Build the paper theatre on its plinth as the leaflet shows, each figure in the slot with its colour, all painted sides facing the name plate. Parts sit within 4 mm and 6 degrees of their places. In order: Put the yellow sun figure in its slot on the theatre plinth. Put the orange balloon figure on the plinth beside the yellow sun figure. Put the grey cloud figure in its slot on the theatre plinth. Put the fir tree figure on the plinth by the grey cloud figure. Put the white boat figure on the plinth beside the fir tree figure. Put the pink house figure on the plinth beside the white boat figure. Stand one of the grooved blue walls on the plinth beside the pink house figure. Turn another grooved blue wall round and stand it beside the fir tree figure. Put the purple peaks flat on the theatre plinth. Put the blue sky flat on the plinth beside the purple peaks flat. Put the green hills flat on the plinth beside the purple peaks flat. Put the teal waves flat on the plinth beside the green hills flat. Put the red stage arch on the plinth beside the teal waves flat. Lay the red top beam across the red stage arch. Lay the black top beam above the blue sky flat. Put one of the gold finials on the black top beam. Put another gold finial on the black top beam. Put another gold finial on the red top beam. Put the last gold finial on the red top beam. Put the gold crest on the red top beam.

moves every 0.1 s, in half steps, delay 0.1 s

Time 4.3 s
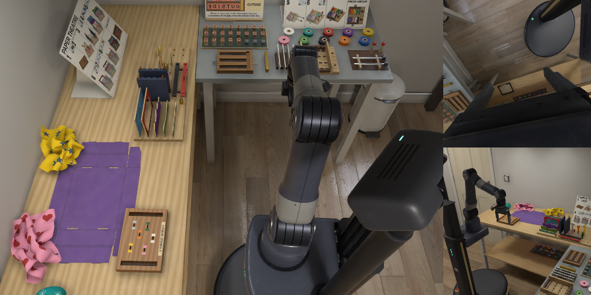C556 R559750455500600499494499400110e551661376

hold
R500494500
R500480500e500482500
R498464498e500464500
R498458498e500456500
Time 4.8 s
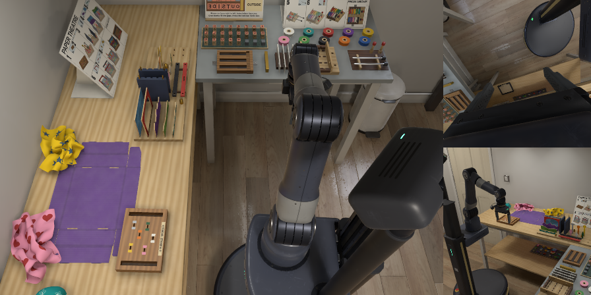C556 R559747455500600499494499400110e551659376

R500466498e500462502
R500478500e500474502
hold
hold
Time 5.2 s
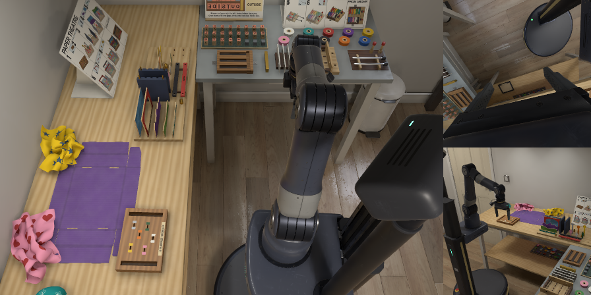C556 R559740455500600499494499400110e551651376

hold
hold
hold
B500498500
B502493500
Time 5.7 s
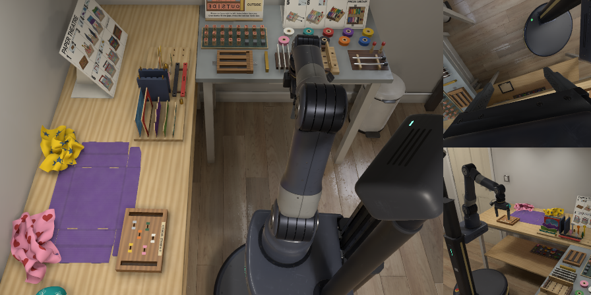C556 R559740455500600499494499400110e551651376

B504485500
B506476500
B508467499
B510461499
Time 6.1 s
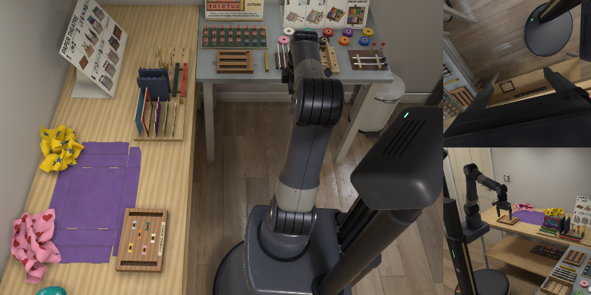C556 R558740461500600500494500400110e550651383

B512454499
B514448500
B515442500
B516439499
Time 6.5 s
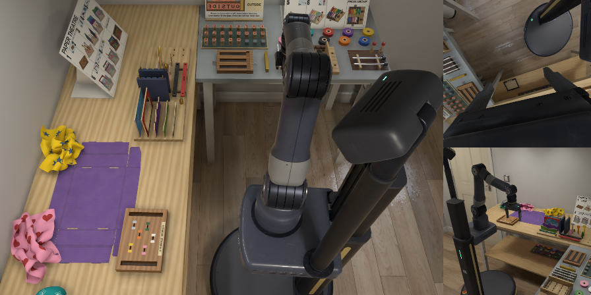C556 R555740481500600500494500400110e546651403

B517435499
B517434499
B517433499
B517435499
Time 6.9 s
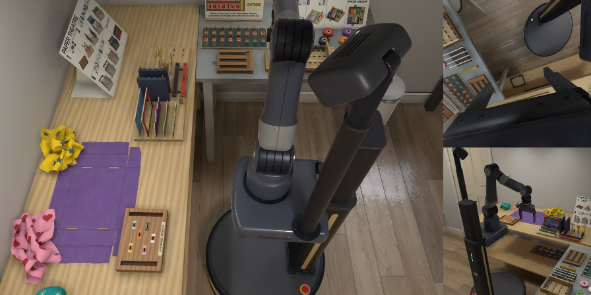C556 R549740510500600499494499400110e541651432

B517436499
B516438499
B515441499
B513447499
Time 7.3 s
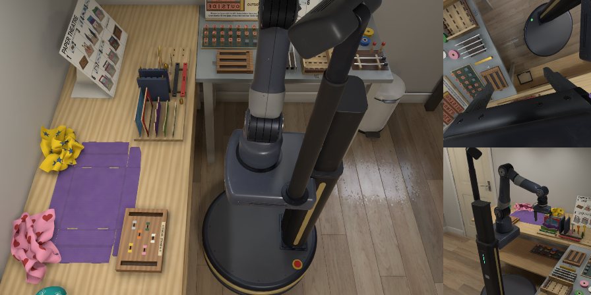C556 R544740539500600499493499400110e535651461

B512453500
B511459500
B509466499
B506474499
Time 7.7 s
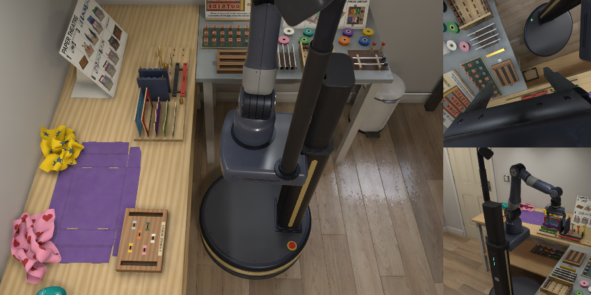C556 R540741561500600499493499400110e531651482

B504483500
B502492500
hold
hold
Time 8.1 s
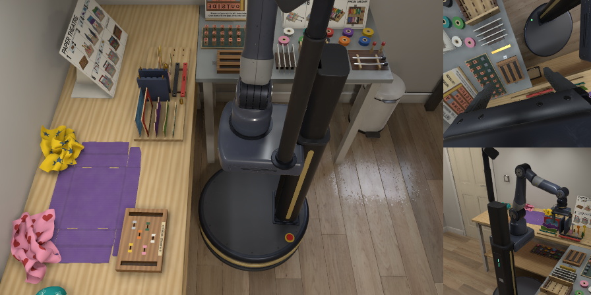C556 R539740569500600499493499400110e530651490

hold
R498498500500500500460
R492486499500498500460
R482474500500492500460
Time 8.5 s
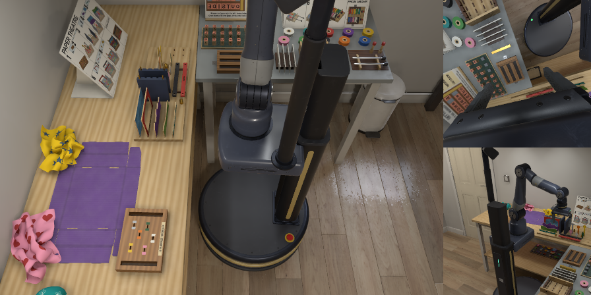C556 R539740569500600499493499400106e530651491

R458468504500482500460
R432470507500472500460
R410478508500462500460
R399486511500456500460
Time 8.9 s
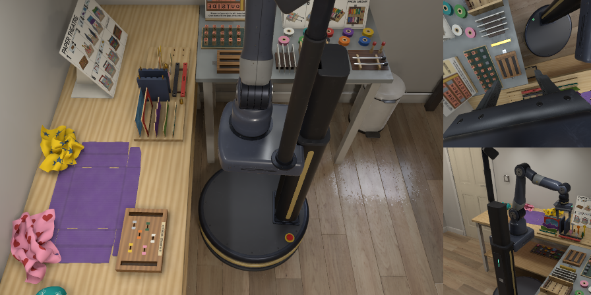C556 R530734570500600499506499400070e528651489

R395496511500454500464
R395504511500454502500
R397510511500456502500
R395514511500454502500
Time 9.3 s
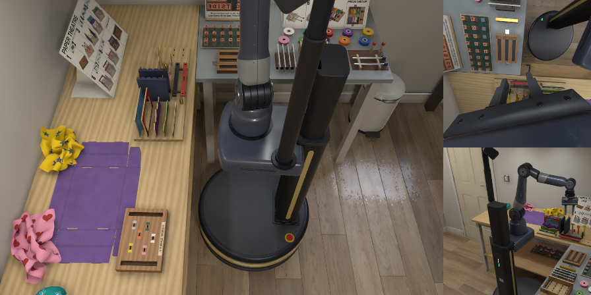C556 R508733572501600499539499408034e523652492

R395516511500454502500
R397520511500456502500
R398526509502456500500
R398532509502456500500
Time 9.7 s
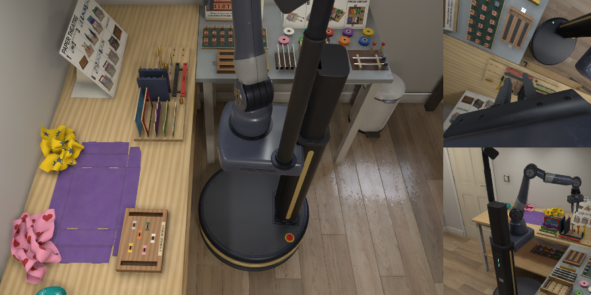C556 R485737575501600499568499427025e515655500

R399536511500456502500
R403538510500458502500
R407544510500460502500
R407552510500460502500
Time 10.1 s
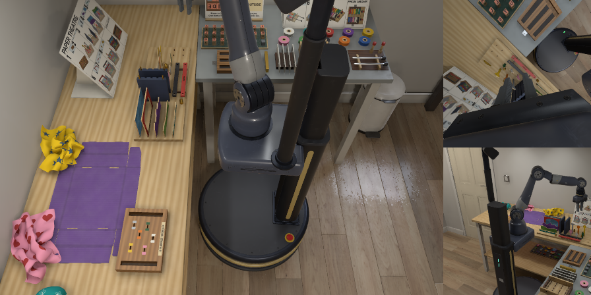C556 R463744577501600500589499454025e504661508

R411560510500462502500
R416570509500462502500
R426582508500466500500
R436590507502472500500
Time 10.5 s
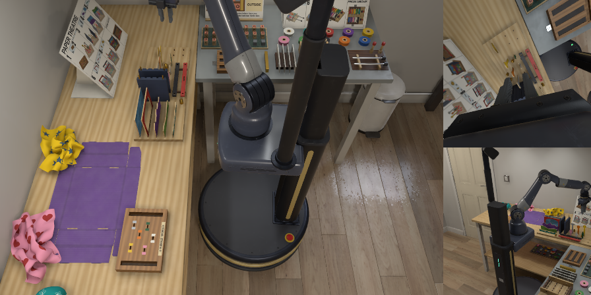C556 R443758580500600499598500482025e491671516

R454590503502480502500
R474580503500490502500
R490560501500496502500
R498542500
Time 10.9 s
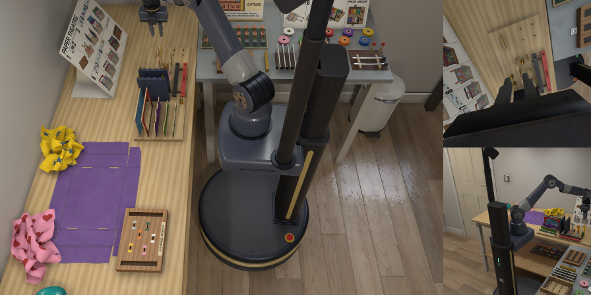C556 R432777581501600500600499498025e481683522

R502522498
R502512498
hold
hold
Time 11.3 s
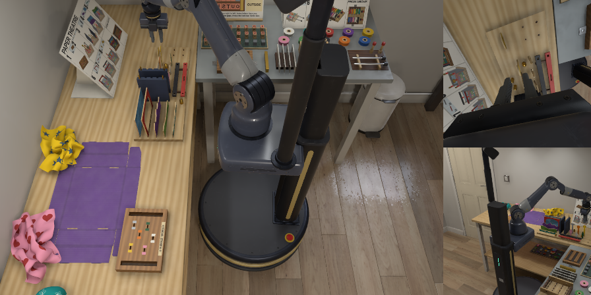C556 R431784581500600500600500499025e480686524

R502498500
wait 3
R502498498
R504498498
hold
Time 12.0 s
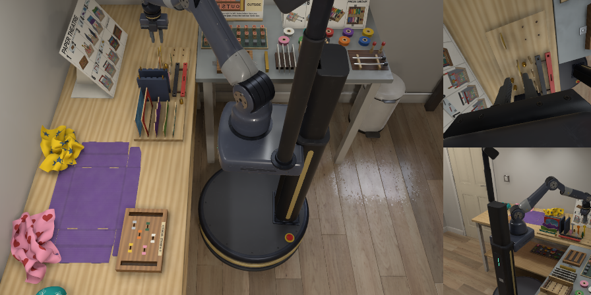C556 R431784581500600500600500499025e480686524

hold
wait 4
R502512500
R504526500
R504540500500498498500
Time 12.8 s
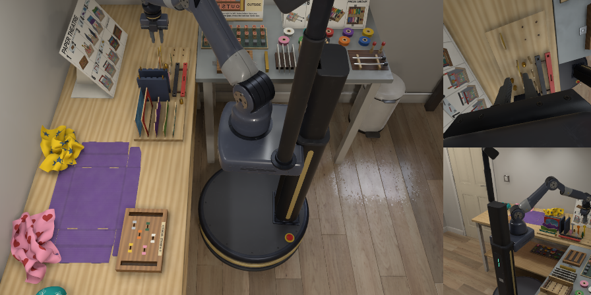C556 R432785581500600500600500499025e480686524

R502544500
R500540498
R498528498
R498518498
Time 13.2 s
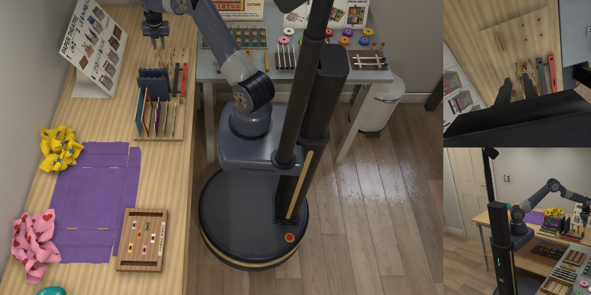C556 R432794581501600500600499500025e478690526

R500510498
R502504498
hold
hold
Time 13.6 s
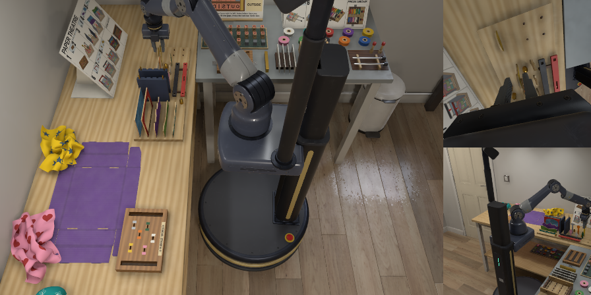C556 R431797581501600500600499500025e477692527

R502498500500500500474
hold
hold
hold
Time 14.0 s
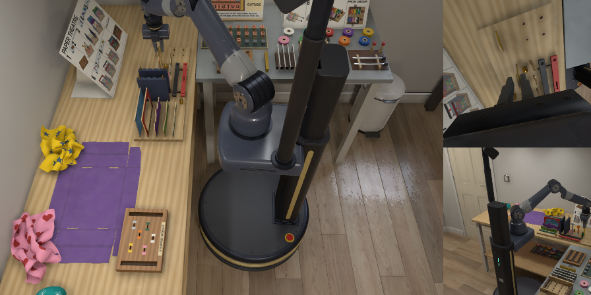C556 R431797581501600500600499500012e477692527

hold
hold
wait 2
R502482498
R502464498
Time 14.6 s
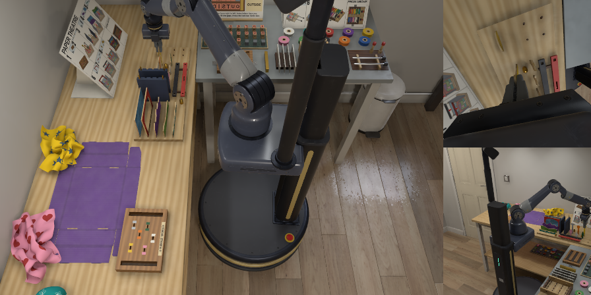C556 R431797581501600500600499500003e477692527

R502442498
R502424500
R500400498
R501386492
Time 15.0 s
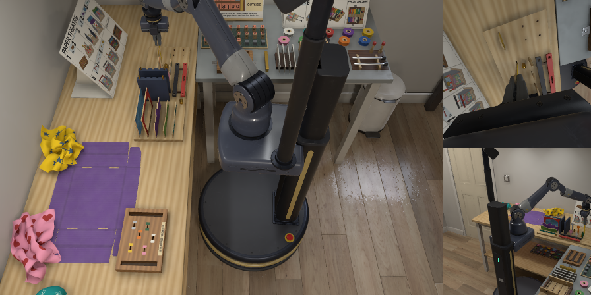C556 R431786581501600500600499499003e479687524

R500394462
R500416426
R499436396
R499456379
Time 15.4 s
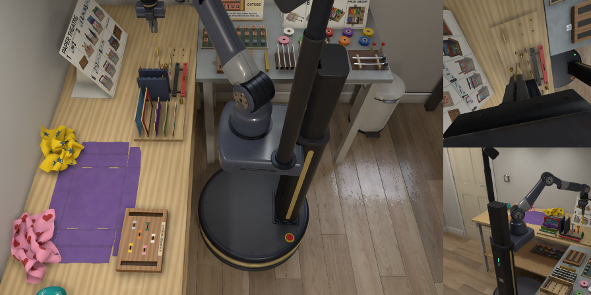C556 R431764573501600500600499499003e484674514

R499470373
R496478370
R496486368
R498490367
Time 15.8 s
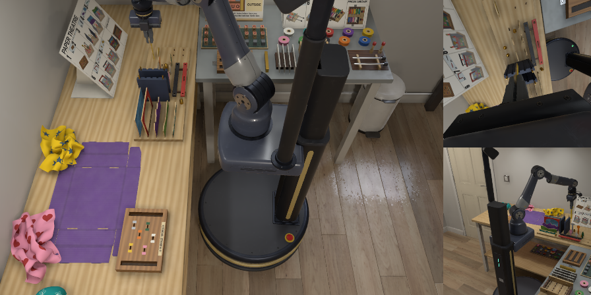C556 R430756545501600500600499499003e490662497

R498494367
R496496368
R496500370498502500500
R496502368
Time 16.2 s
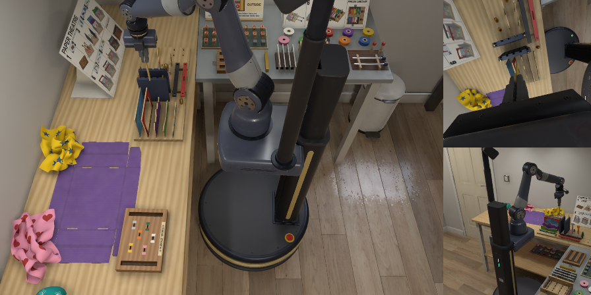C556 R429755516501600501600499500003e496655483

R498504365
R496506366
R496508370
R496508368
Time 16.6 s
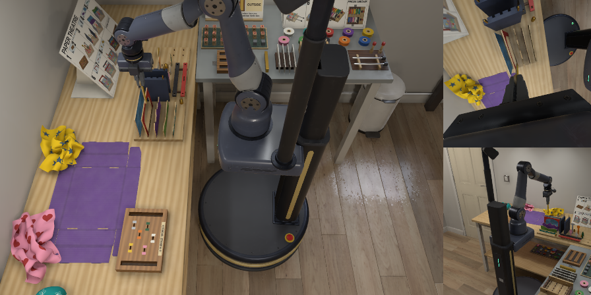C556 R428755487501600501600499499003e499653473

R496510368
R496514366
R496514368
R496514368
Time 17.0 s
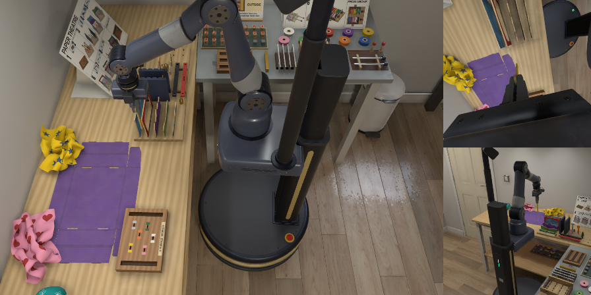C556 R428758458501600501600499499003e498653465

R494518370
R496520368
R496520368
R496522368
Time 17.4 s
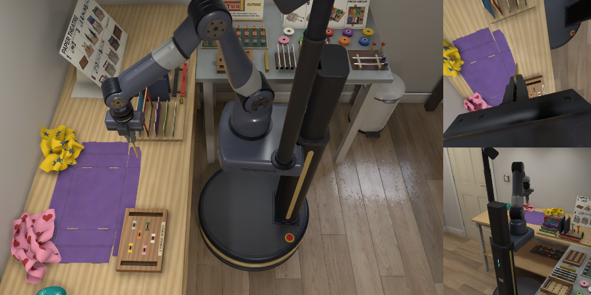C556 R427761429501600501600499499003e492656454

R494526368498502502500
R494528370
R496530372
R496534372
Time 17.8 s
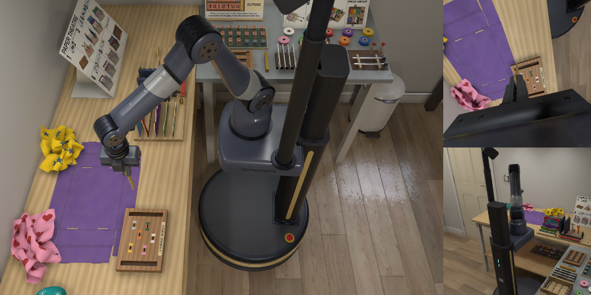C556 R426767401500600501600500498003e486664440

R495538376
R495544378
R496552392
R497556414
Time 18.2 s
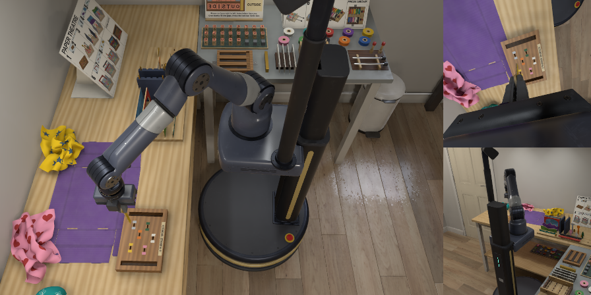C556 R425775373500600501600500498003e480676423

R498550448
R500542478
R499528494
R500516500498500500500
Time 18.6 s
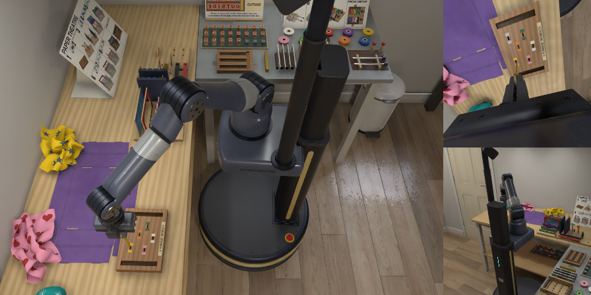C556 R424786360500600501600500498003e476687414

R500506502
hold
hold
hold
hold
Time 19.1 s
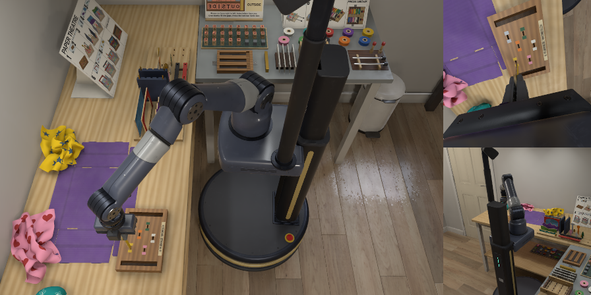C556 R424788360500600500600500498003e476688413

R500498504
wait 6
R502500504
R500502504
R498504504
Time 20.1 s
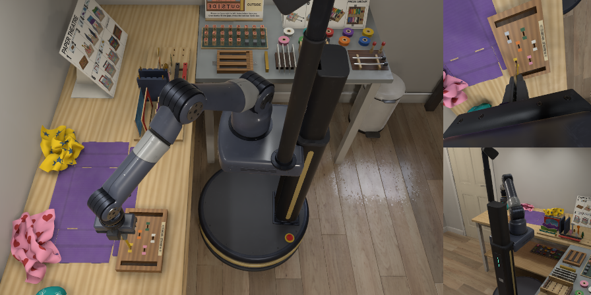C556 R424788360500600500600500498003e475688413

R501506506
R501506506
R500504504
R500506504
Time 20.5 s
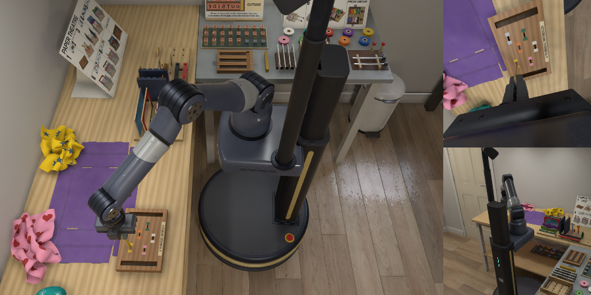C556 R424790361500600500600500498003e475689414

R502508504
R502508502
R502506502
R502506502
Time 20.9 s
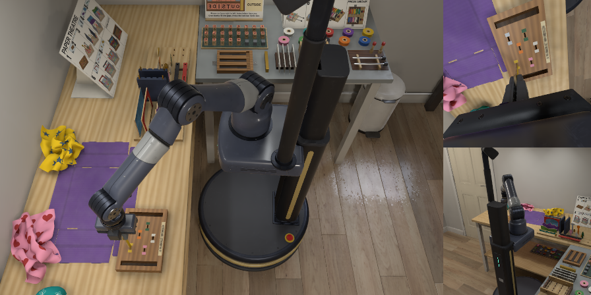C556 R424792361500600500600500498003e475689413

R500508502
R500510502
R502508502
R502508502
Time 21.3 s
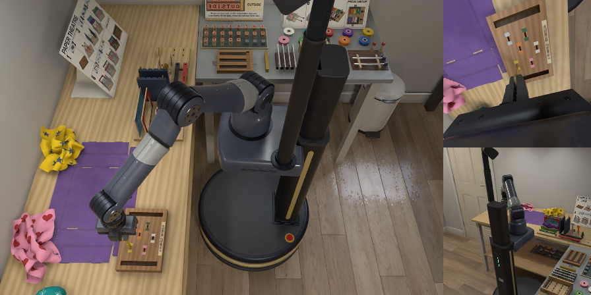C556 R423794361500600500600500498003e474690413

R502508502
R500508502
R502508502
R502504502
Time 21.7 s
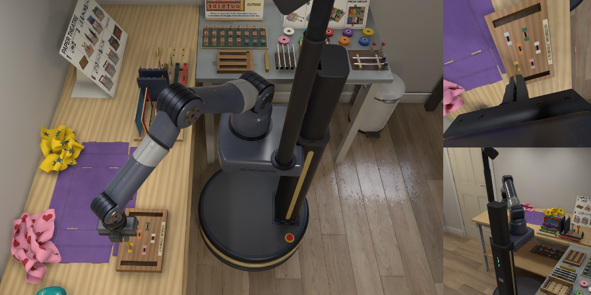C556 R423796361500600500600500498003e474692412

hold
hold
R500498502500500500510
R500498502500500500508
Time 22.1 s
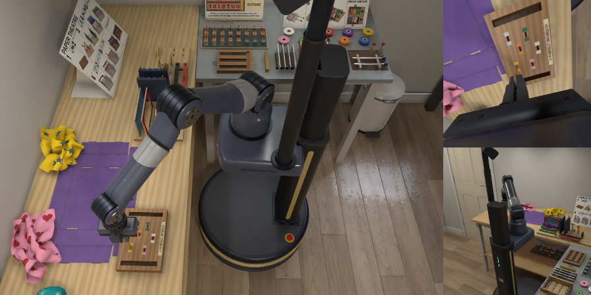C556 R424797361500600500600500498003e474692412

hold
hold
hold
hold
R502482502
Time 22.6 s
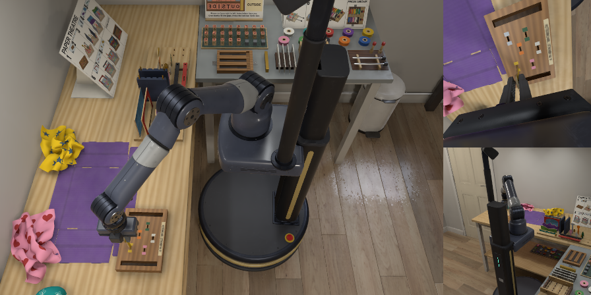C556 R423797361500600500600500498011e473692412

R502464502
R502448502
R503442506
R503446528
